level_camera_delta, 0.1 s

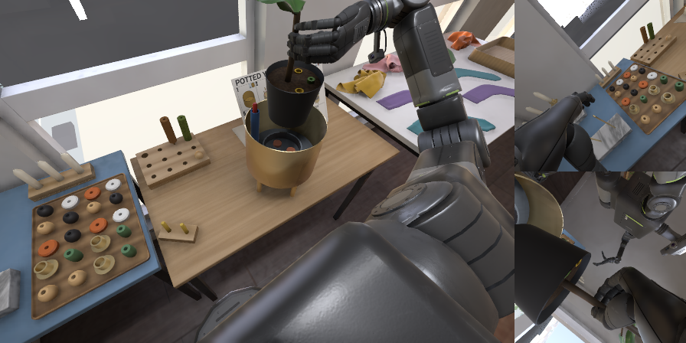R 81 200 475, -94 19 29, -26 16 -95, 7, tips 15 35 124, 19 59 125, 2 56 125, -12 57 122, -27 54 109. L -543 340 -13, 0 100 0, 36 0 -93, 96, tips 14 31 112, 21 -124 112, 4 -125 113, -13 -125 110, -29 -121 89. Base. Head -36 52. Camera 679, 1 80 60, 100 -1 0

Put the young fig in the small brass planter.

R499518498499501500493t496531486i500481492m503488494r500498499l499500500 L500500500500500500500t500500500i500500499m500500500l500500500 B500500500 E500500
